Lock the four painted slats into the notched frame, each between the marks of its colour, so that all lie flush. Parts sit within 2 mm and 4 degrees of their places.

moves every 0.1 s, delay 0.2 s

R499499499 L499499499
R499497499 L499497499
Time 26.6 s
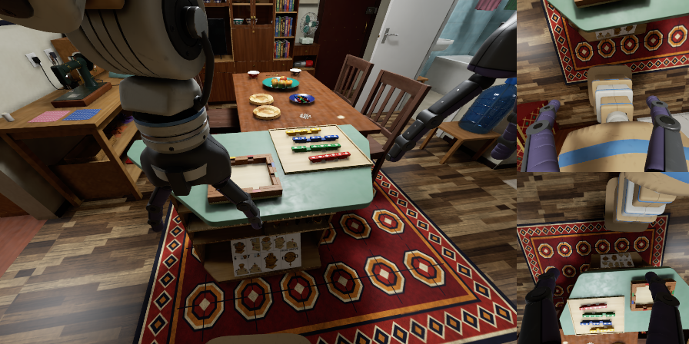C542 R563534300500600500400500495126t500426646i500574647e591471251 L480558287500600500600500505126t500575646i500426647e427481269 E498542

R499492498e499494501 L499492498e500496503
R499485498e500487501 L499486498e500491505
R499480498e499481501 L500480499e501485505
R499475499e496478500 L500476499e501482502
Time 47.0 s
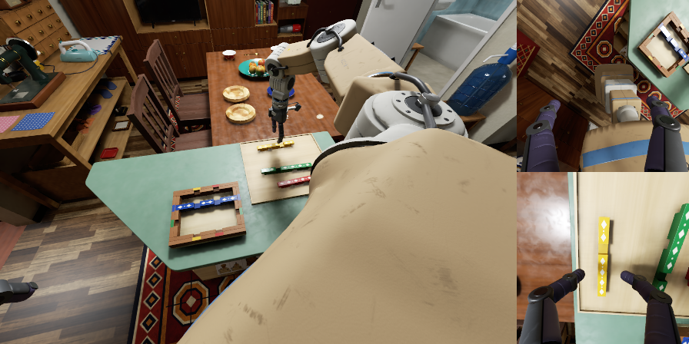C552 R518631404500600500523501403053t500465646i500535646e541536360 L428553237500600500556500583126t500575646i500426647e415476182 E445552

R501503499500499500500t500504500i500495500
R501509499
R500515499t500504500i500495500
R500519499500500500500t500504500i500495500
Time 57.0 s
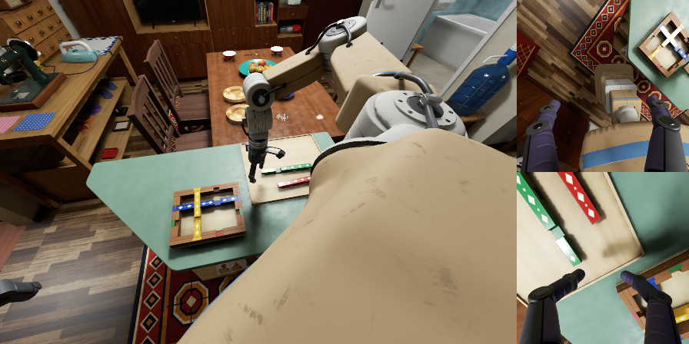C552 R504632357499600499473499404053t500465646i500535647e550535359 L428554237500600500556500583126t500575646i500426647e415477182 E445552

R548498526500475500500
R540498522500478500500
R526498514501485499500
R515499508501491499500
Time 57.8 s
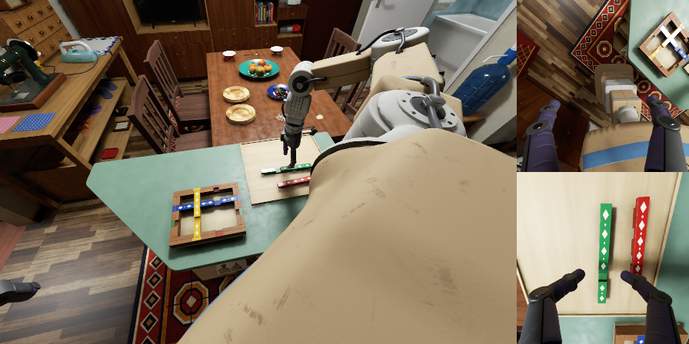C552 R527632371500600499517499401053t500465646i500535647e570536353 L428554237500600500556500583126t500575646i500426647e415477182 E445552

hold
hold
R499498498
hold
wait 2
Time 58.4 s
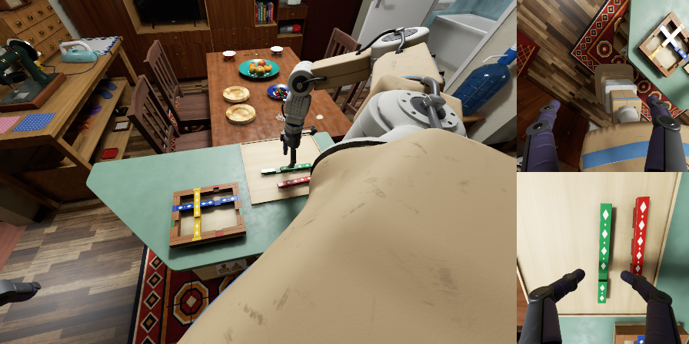C552 R527632371500600499517499401053t500465646i500535647e570536353 L428554237500600500556500583126t500575646i500426647e415477182 E445552

R500504498t500504500i500495500
R500509498501499500500
R501515498t500504500i500495500
R501518498501500500500t500504500i500495500
R501521498t500504500i500495500
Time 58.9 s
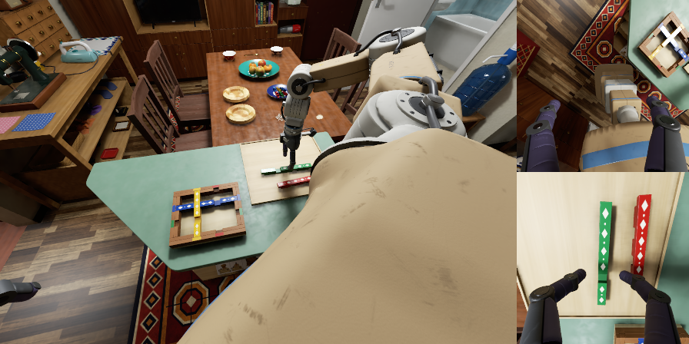C552 R527635371500600500518500402046t500468646i500531647e568537354 L428554237500600500556500583126t500575646i500426647e415477182 E445552

R500519499t500504500i500495500
R500514499t500504500i500495500
R500508499t500504500i500495500
Rt500504500i500495500
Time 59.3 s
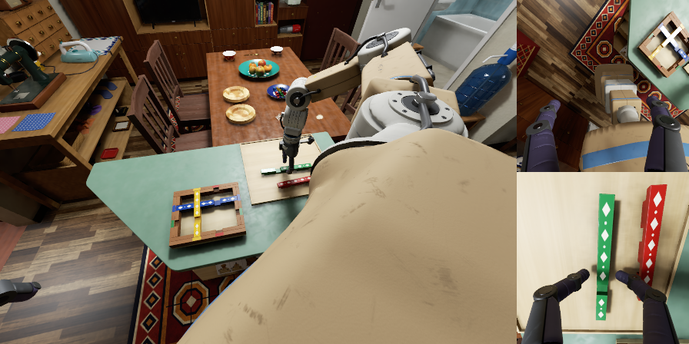C552 R527644371500600500518500402038t500472646i500526647e565538355 L428554237500600500556500583126t500575646i500426647e415477182 E445552

R501499498t500504500i500495500
Rt500504500i500495500
Rt500504500i500495500
Rt500504500i500495500
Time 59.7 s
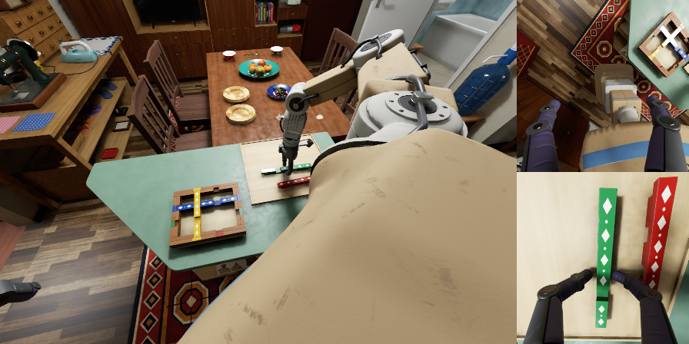C552 R527646371500600501518500402026t500478646i500520647e564539355 L428554237500600500556500583126t500575646i500426647e415477182 E445552

Rt500504500i500495500
Rt500504500i500495500
R500498499t500504499i500493497
R500495499t500511495i500481491
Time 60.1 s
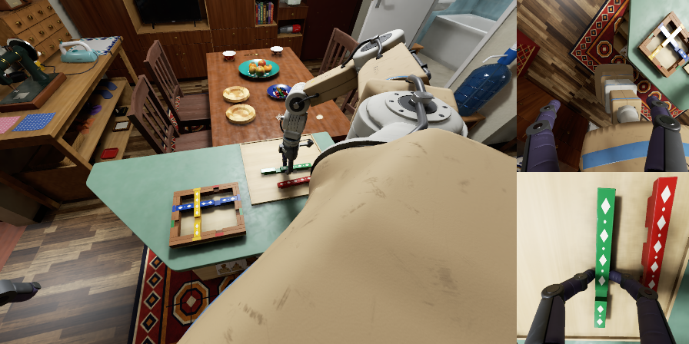C552 R527646371500600501518501402017t500482646i500516647e564539355 L428554237500600500556500583126t500575646i500426647e415477182 E445552

R500490499t500519491i500471484
R500482498t500520490i500471484
R498476497500497500500t500520490i500471484
R491472494500490500500t500520491
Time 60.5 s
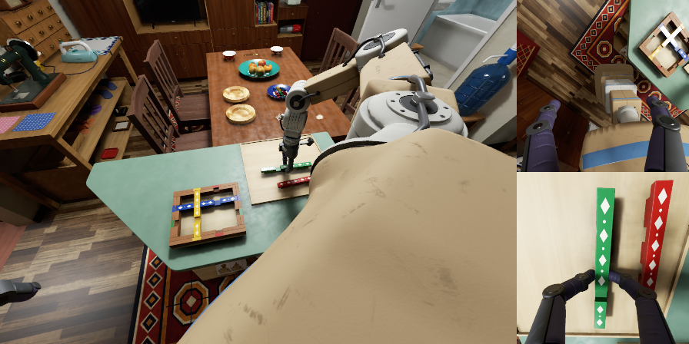C552 R527643371500600501518501402014t500483645i500514646e566538354 L428554237500600500556500583126t500575646i500426647e415477182 E445552

R483473490500481500500
R472481484500469499500i500470484
R464490479500459499500
R457495475499452500500
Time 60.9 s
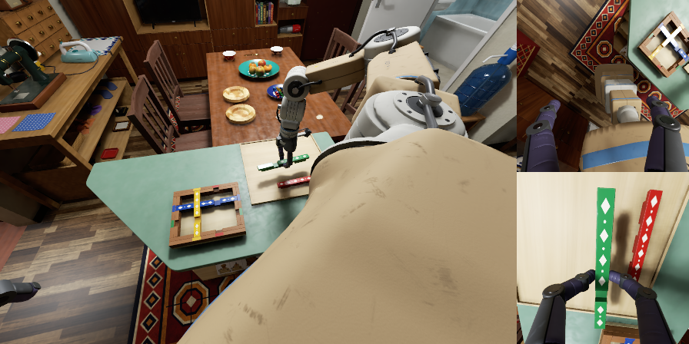C552 R520633367500600501544501410014t500484645i500514646e565536355 L427554237500600500556500583126t500575646i500426647e415477182 E445552

R456497473499449500500
R456498472500448500500
R458498471500449500500
R458498469500449500500e451496503
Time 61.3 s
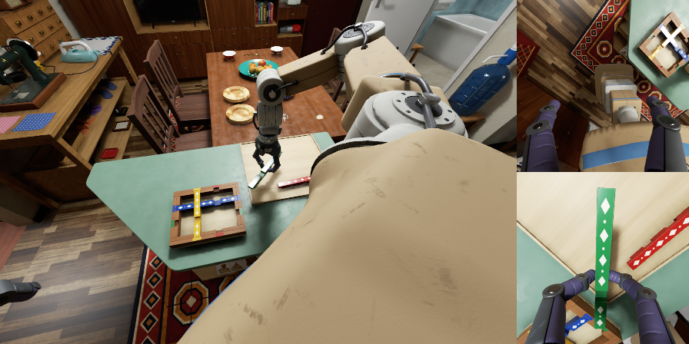C552 R502632356500600500593500464014t500484645i500514646e548536360 L428554237500600500556500583126t500575646i500426647e415477182 E445552

R459498468499448500500e449497499
R460498467499448500500e449497495
R462499465500448501500e452498492
R462501464500448501500e452500488
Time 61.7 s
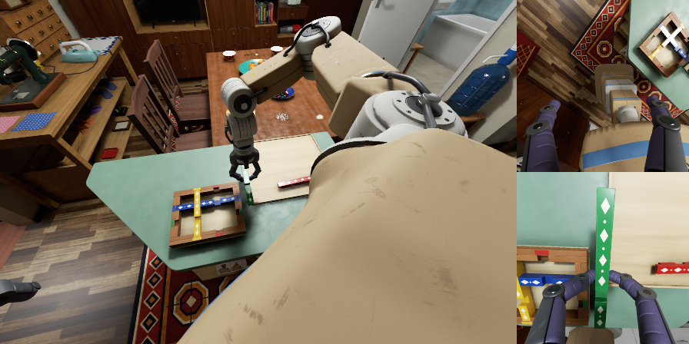C552 R484632343501600500592499539014t500484645i500514646e526535359 L428554237500600500556500583126t500575646i500426647e415477182 E445552

R464502463500448500500e451501484 Le502502500
R465504463500449500500e453502480
R466506463500450500500e454501476
R470507466499455500500
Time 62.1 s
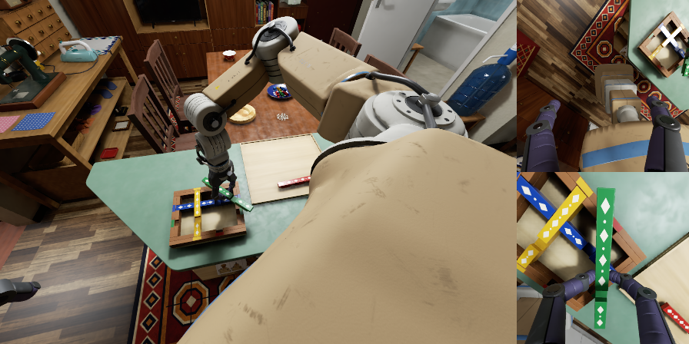C552 R469633328501600500539499592014t500484645i500514646e505534353 L428554237500600500556500583126t500575646i500426647e416476182 E445552

R475506472499463501500
R484504480500474501500
R492501488500484501500
R497499495
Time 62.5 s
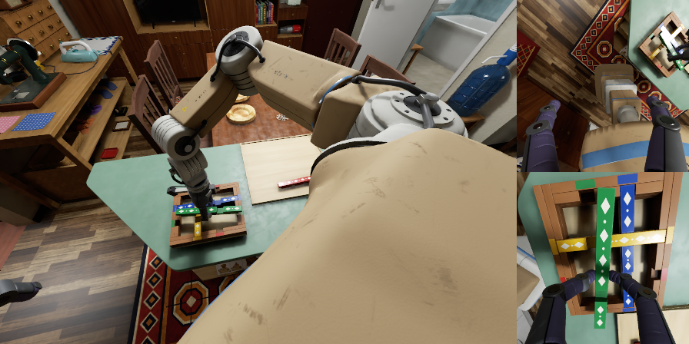C552 R458637316501600500485500599014t500484645i500514646e492536343 L428554237500600500556500583126t500575646i500426647e416476183 E445552

hold
R500499499500500500500
hold
hold
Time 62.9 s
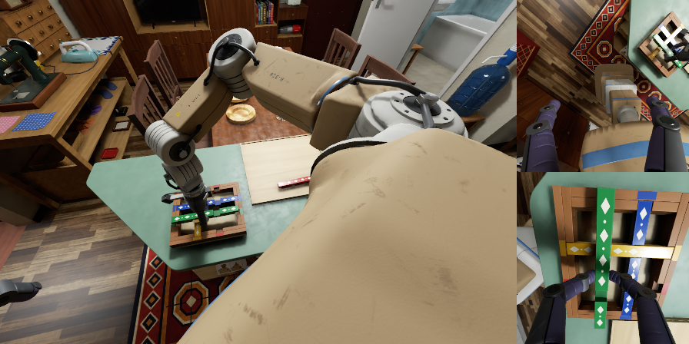C552 R457637314500600500479500598014t500484645i500514646e490536342 L428554237500600500556500583126t500575646i500426647e416476182 E445552

hold
hold
R502498500
hold
R502499500
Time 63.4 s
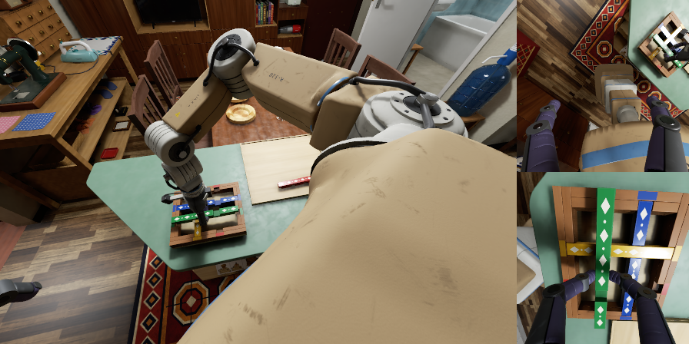C552 R457637315500600500479500598014t500484645i500514646e490536342 L428554237500600500556500583126t500575646i500426647e416476182 E445552

hold
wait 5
R501499499
R501500499
R501502499
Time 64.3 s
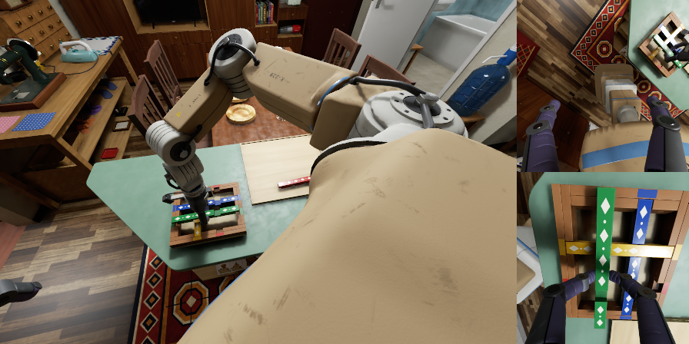C552 R457637315500600500479500598014t500484645i500514646e491536343 L428554237500600500556500583126t500575646i500426647e416476182 E445552

R501503499
R501504499
R501504499
R501504500
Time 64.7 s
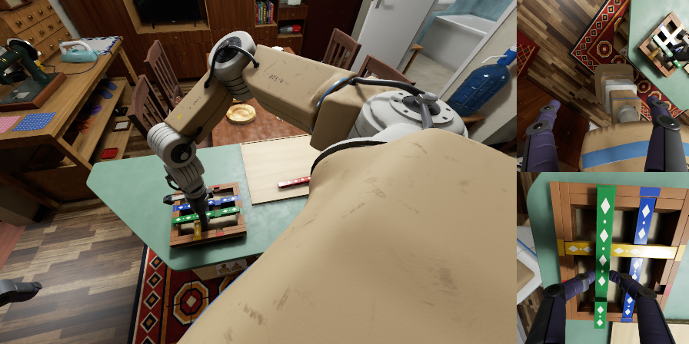C552 R457639315500600500479500598014t500484645i500514646e490537342 L428554237500600500556500583126t500575646i500426647e416476182 E445552

R501504500
R501504499
R501504499
R501504499
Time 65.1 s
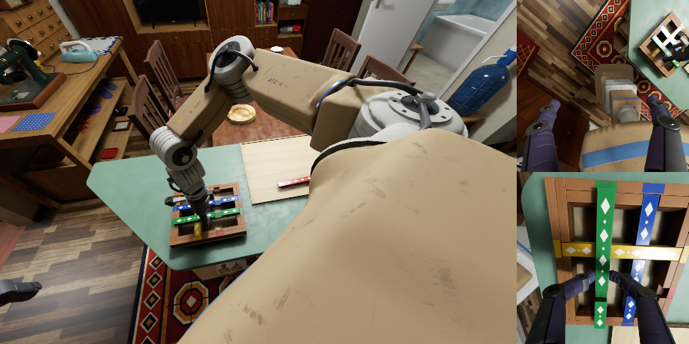C552 R457641315500600500479500598014t500484645i500514646e490539342 L428554237500600500556500583126t500575646i500426647e416476182 E445552

R501504499
R501504499
R501504500
R501503500
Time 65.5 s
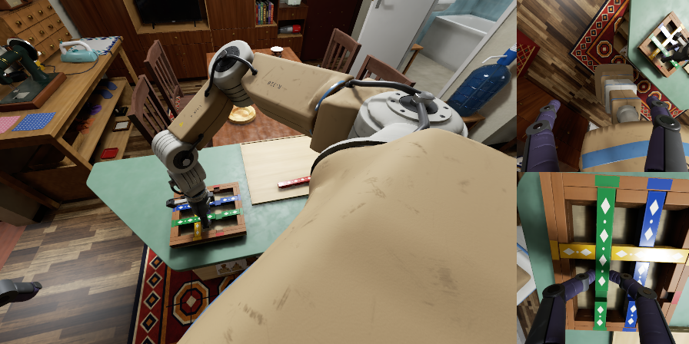C552 R457644314500600500479500598014t500484645i500514646e490540342 L428554237500600500556500583126t500575646i500426647e416476182 E445552

hold
hold
hold
R501500500t500510496i500484494
R501498500t500501500i500499500
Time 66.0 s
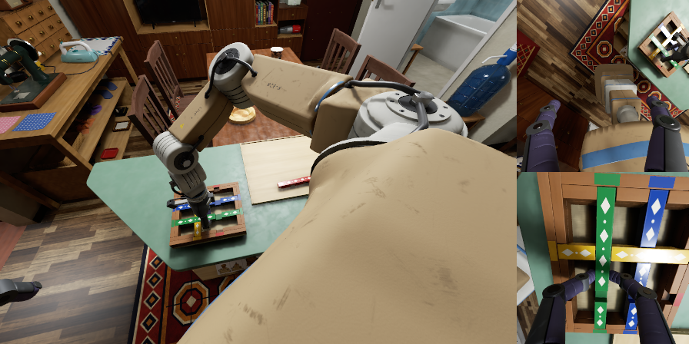C552 R457644315500600500479500598014t500484645i500514646e490541342 L428554237500600500556500583126t500575646i500426647e416476183 E445552

R501495499t500498500i500502500
R501490499t500496500i500504500
R501482500500501500500t500489500i500512500
R503476501500503500500t500481500i500520500
R509476505500509500500t500487500i500516500
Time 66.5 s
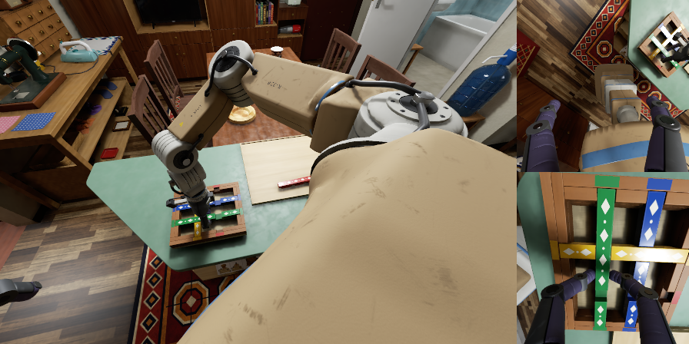C552 R458641315500600500479500598021t500480645i500517646e491538342 L428554237500600500556500583126t500575646i500426647e416476182 E445552

R515479512500518500500
R525487520500530500500
R533493526500540500500
R540498529500546499500
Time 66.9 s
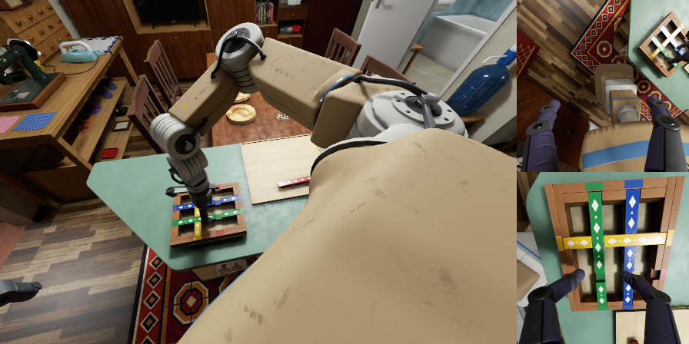C552 R462632319500600500499500600053t500465645i500534646e499533349 L428554237500600500556500583126t500575646i500426647e416476183 E445552

R543499531500550500500e546501520
R544499530500552500500
R544499527500551500500
R545499525500550499500
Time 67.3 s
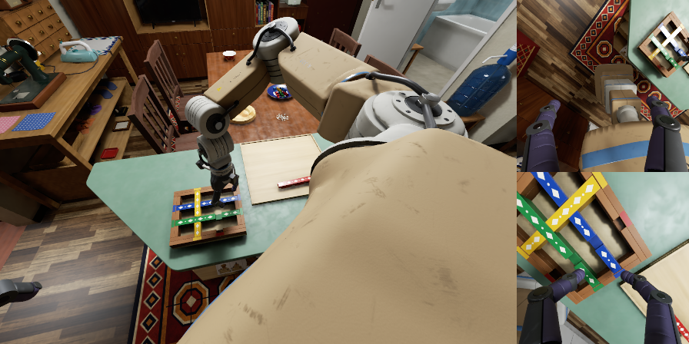C552 R478632332499600500563501578053t500465645i500535646e519534358 L428554237500600500556500583126t500575646i500426647e415476182 E445552

R546499524500551499500
R546499520500550499500
R547498518501550499500
R550498517501552499500
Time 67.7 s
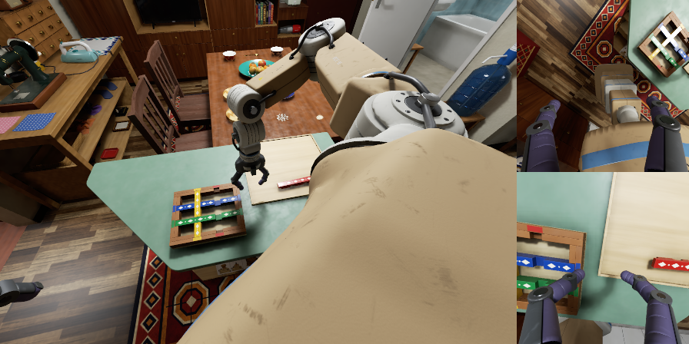C552 R497633343500600499599501514054t500465645i500535646e543536360 L428554237500600500556500583126t500575646i500426647e415477182 E445552

R550499514500550500500
R551499513500551500500
R550498512501549499500
R545498510501544499500
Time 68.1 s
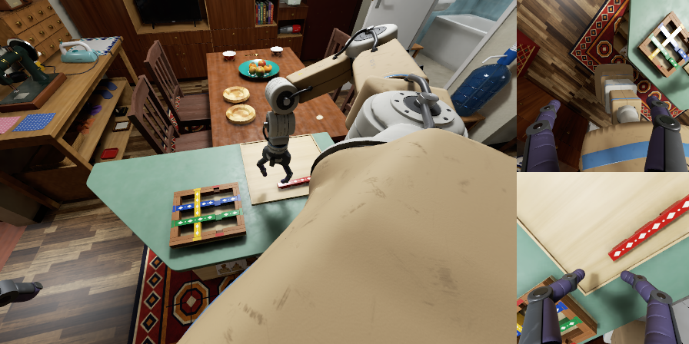C552 R518632350499600499582500442054t500465645i500535646e568537354 L428554237500600500556500583126t500575646i500426647e415477182 E445552

R537499507500536500500e533504477
R525499504500525500500e521505484
R515499502500514499500e511505491
R506498501500506499500e503501498
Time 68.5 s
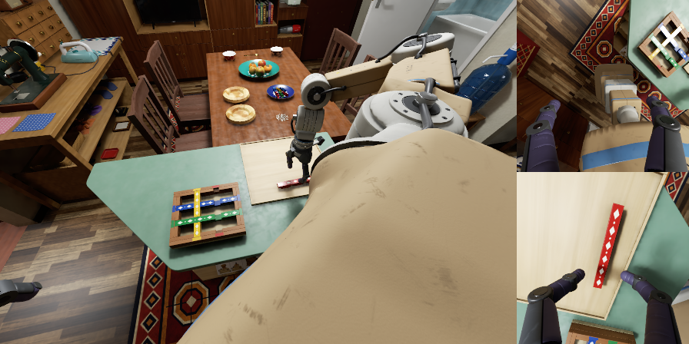C552 R536632355499600500534500406054t500465645i500535646e583538345 L427554237500600500556500583126t500575646i500426647e415476182 E445552

hold
hold
hold
hold
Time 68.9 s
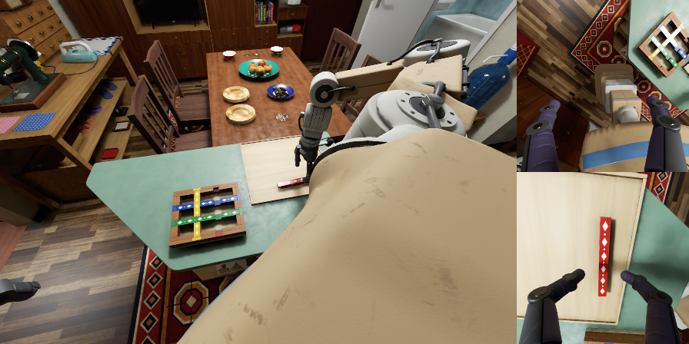C552 R538632356500600500526500403054t500465645i500535646e584538344 L427554237500600500556500583126t500575646i500426647e415476182 E445552

hold
R500498498
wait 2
R500499498
hold
Rt500504500i500495500
R500503499
R500509499t500504500i500495500
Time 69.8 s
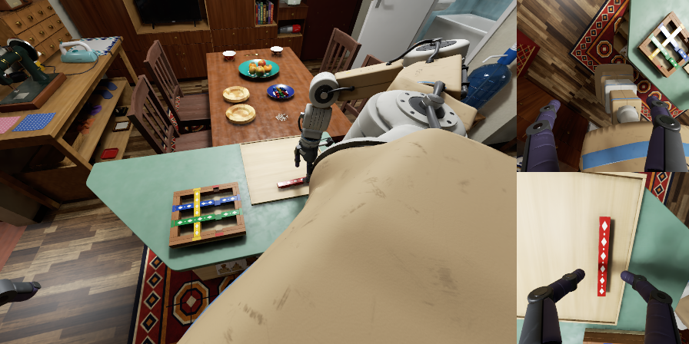C552 R538632355500600500526500403052t500465645i500534646e584538344 L427554237500600500556500583126t500575646i500426647e415476182 E445552

R500515499501501501500t500504500i500495500
R500519499t500504500i500495500
R501520499t500504500i500495500
R501519498t500504500i500495500
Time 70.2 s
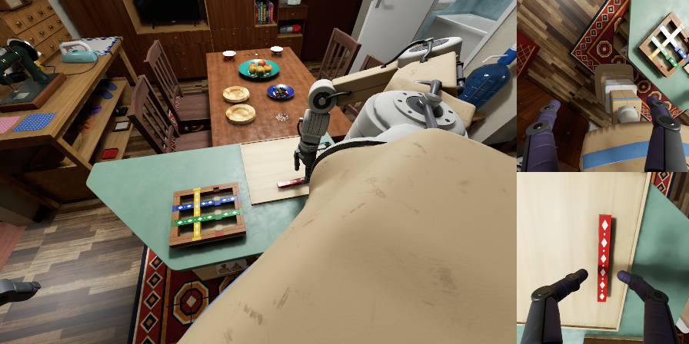C552 R538639355500600500525500403040t500471645i500528646e581538346 L427554237500600500556500583126t500575646i500426647e415476182 E445552

R500514499t500504500i500495500
R500509499t500504500i500495500
Rt500504500i500495500
R500500499t500504500i500495500
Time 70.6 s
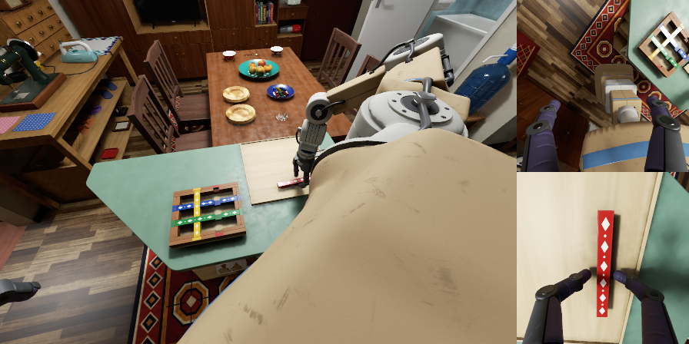C552 R538645355500600500525500403031t500475645i500523646e578538348 L427554237500600500556500583126t500575646i500426647e415476182 E445552

Ri500495500
Rt500504501i500495500
Ri500495500
Rt500504500i500495500
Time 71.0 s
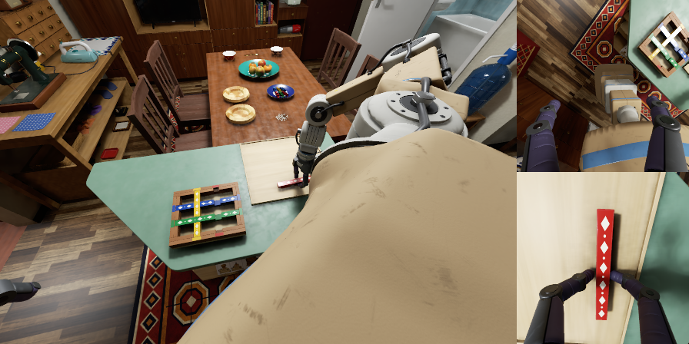C552 R538646355500600500525500403020t500480646i500517647e577538349 L427554237500600500556500583126t500575646i500426647e415476182 E445552

R500497498i500495498
R500494498t500511495i500483492
R500490499t500519491i500473486
R499483499t500522490i500471484
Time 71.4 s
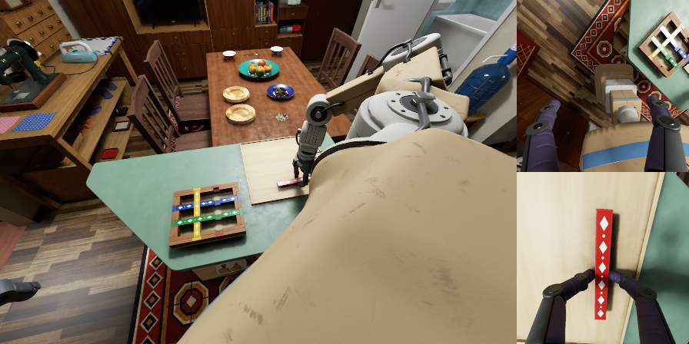C552 R538645355500600500525500403016t500482646i500514646e578538348 L427554237500600500556500583126t500575646i500426647e415476182 E445552

R497476498500502500500i500471484
R489472496500507500500
R478474494500512499500
R463482491500520499500
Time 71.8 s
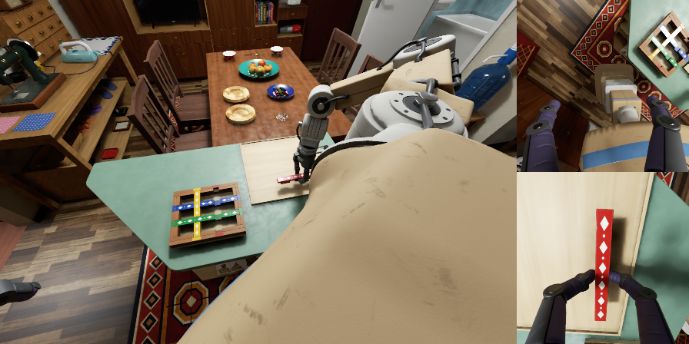C552 R536637355499600500521501402014t500483645i500514646e581538346 L427554237500600500556500583126t500575646i500426647e415476182 E445552

R451489489500528500500
R443494485500533500500
R442497482499535500500e438502522
R443499479499535500500
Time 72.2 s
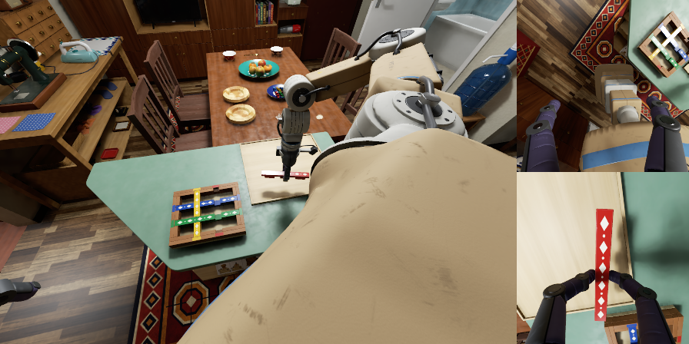C552 R517632350500600501484501401014t500483645i500514646e562536356 L427554237500600500556500583126t500575646i500426647e415476182 E445552

R444499476500536501500
R444500474500536501500
R445502472500536501500
R447505469500536500500
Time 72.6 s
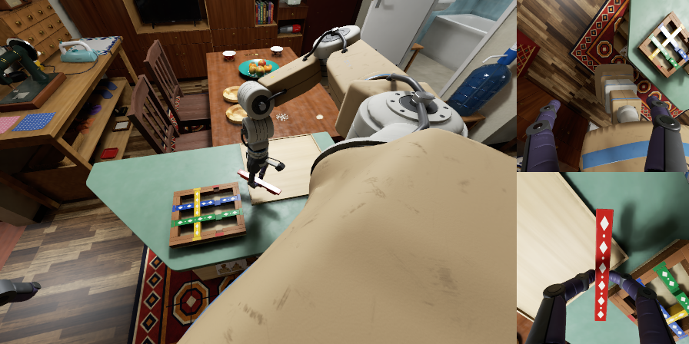C552 R493632341500600500437500422014t500484645i500514646e535539360 L428554237500600500556500583126t500575646i500426647e415476182 E445552

R449507467500535500500
R454507469500532501500e446504482
R463506474500526501500e456498482
R475503482500518501500
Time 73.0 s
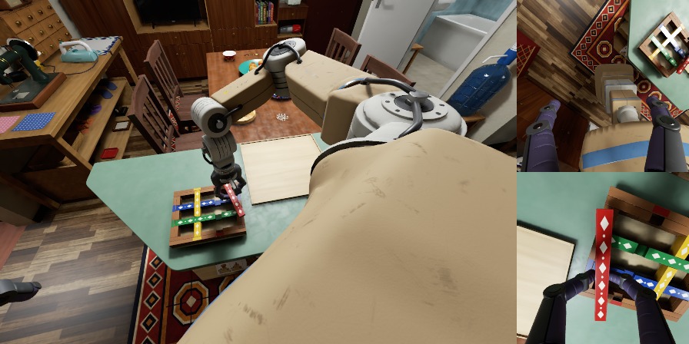C552 R472636328501600500408501462014t500484645i500514646e510542354 L428554237500600500556500583126t500575646i500426647e416476182 E445552

R487500489500510501500
R495499494500505501500
hold
hold
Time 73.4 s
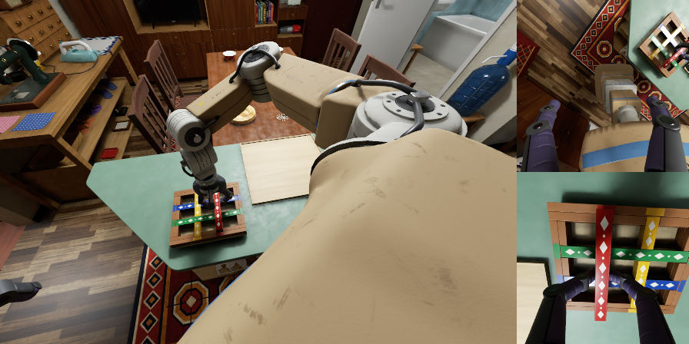C552 R464637323500600500402500480014t500484645i500514646e502542350 L428554237500600500556500583126t500575646i500426647e416476182 E445552

hold
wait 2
R501499500
hold
hold
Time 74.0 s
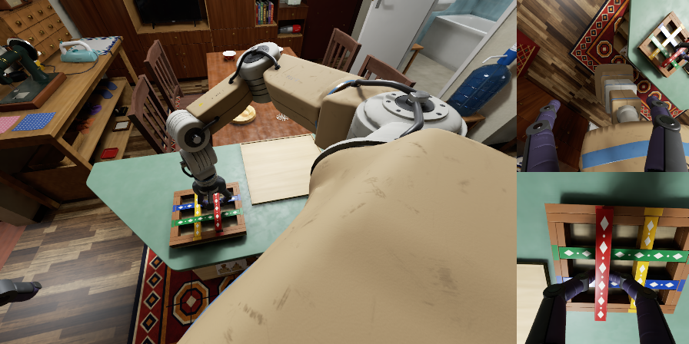C552 R464637323500600500402500480014t500484645i500514646e502543350 L428554237500600500556500583126t500575646i500426647e416476182 E445552

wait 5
R500500500
R500502500500499500500
R500504499
R500504499
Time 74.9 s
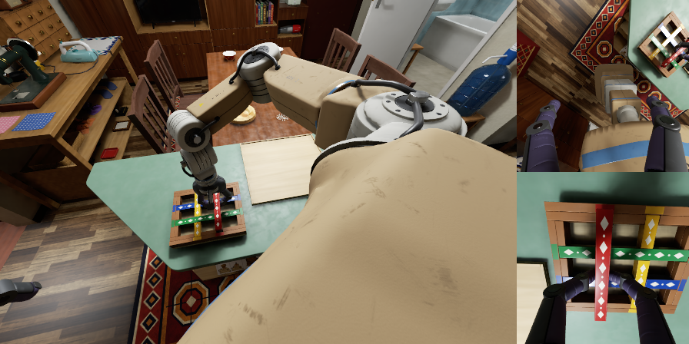C552 R464638323500600500402500480014t500484645i500514646e502543350 L428554237500600500556500583126t500575646i500426647e416476182 E445552

R501504499
R501504499
R500504499
R500504499
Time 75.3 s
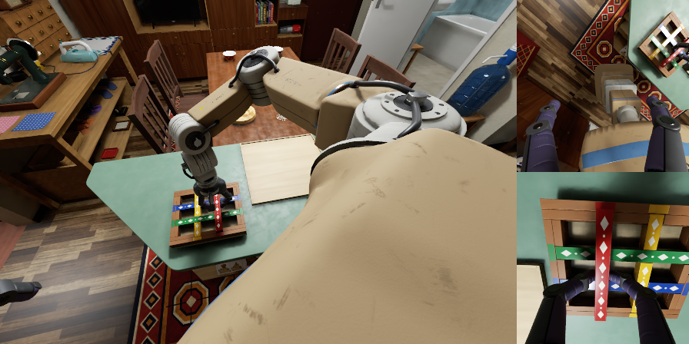C552 R464640323500600500402500479014t500484645i500514646e502545350 L428554237500600500556500583126t500575646i500426647e416476182 E445552

R501504499
R501504499
R501504499
R501504499
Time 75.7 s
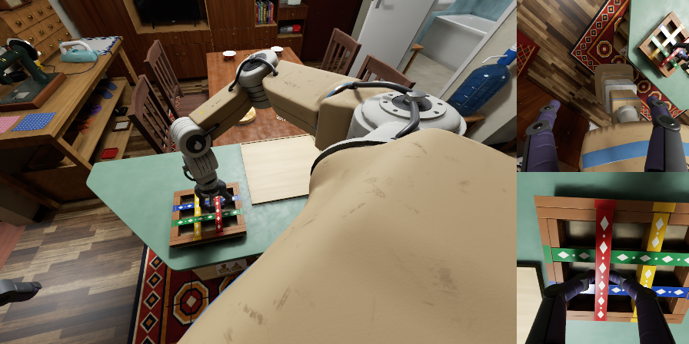C552 R464643323500600500402500479014t500484645i500514646e502546349 L428554237500600500556500583126t500575646i500426647e416476182 E445552

R501504499
R500503499
hold
hold
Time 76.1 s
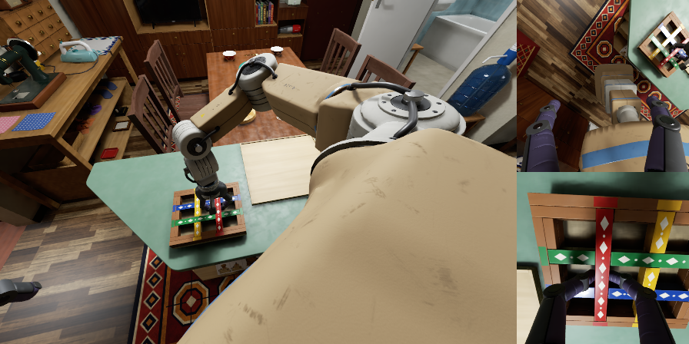C552 R464644323500600500402500479013t500483645i500513646e501547349 L428554237500600500556500583126t500575646i500426647e416476182 E445552

hold
R501500500t500511496i500485494
R501499499t500501500i500499500
R501497499t500498500i500502500
R501495499t500496500i500504500
R501488499t500490500i500511500
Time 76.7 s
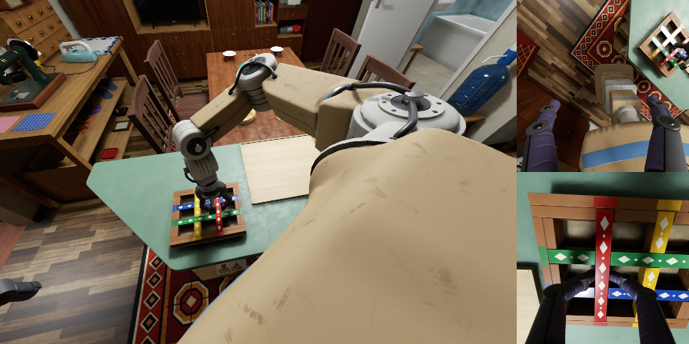C552 R464644323500600500402500479016t500482646i500515646e502547349 L428554237500600500556500583126t500575646i500426647e416476183 E445552

R501480499t500481500i500520500
R502472495t500486500i500516500
R504468491t500493500i500510500e497477501
R505467485e492469498
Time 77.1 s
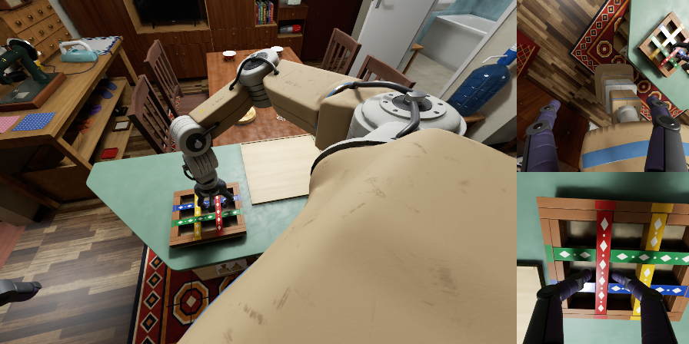C552 R464638323500600500402500479044t500468646i500529646e502543350 L428554237500600500556500583126t500575646i500426647e416476182 E445552

R507467480e491464496
R508466481e493465495
R506467486e497467496
R504470491e499471495
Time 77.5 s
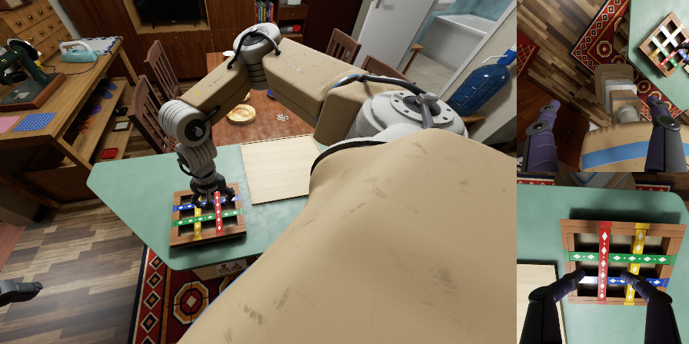C552 R466625317500600500402500479053t500465646i500534646e500529349 L428555237500600500556500583126t500575646i500426647e416477183 E445552

R502475496e502481498
R501485499e502491499
R500494499500500500500
R501499499
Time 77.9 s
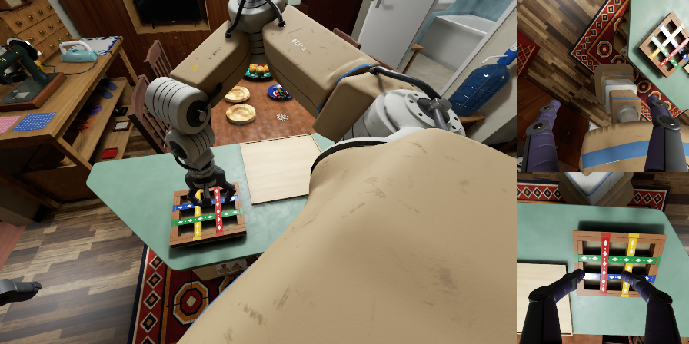C552 R468613314500600500402500479053t500465646i500534646e501520348 L428554237500600500556500583126t500575646i500426647e416476183 E445552

hold
hold
hold
hold
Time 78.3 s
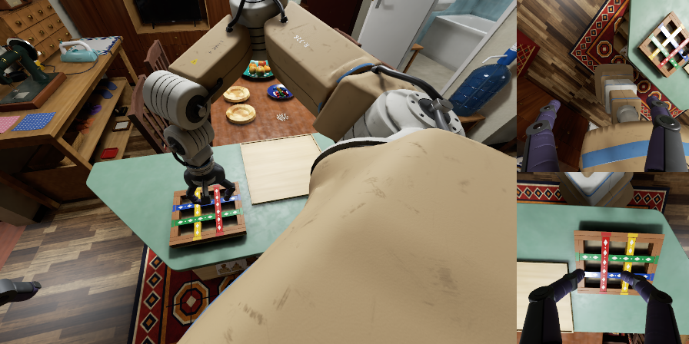C552 R468613314500600500402500479053t500465646i500534646e501520348 L428554237500600500556500583126t500575646i500426647e416476182 E445552

hold
hold
hold
hold
